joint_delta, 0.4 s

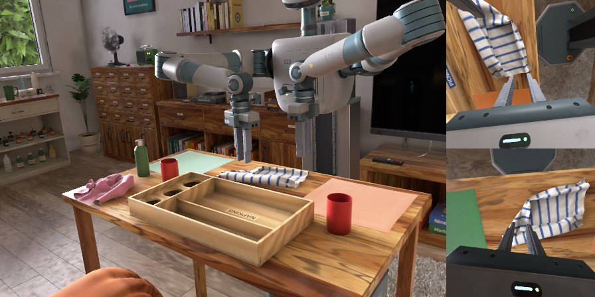R joints 96 21 -103 118 -90 80 -71, 479 -64 61, 0 1 -100, 21 98 0, 30. L joints 109 38 -114 139 90 -69 9, 403 126 92, 0 0 -100, -100 -2 0, 35. Torso joints 597. Base. Camera 1450 696 460, -72 -63 -28, -64 76 -6

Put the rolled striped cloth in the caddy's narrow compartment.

R486488487481482490374500 L502500501500503499499500 T499 B500500500
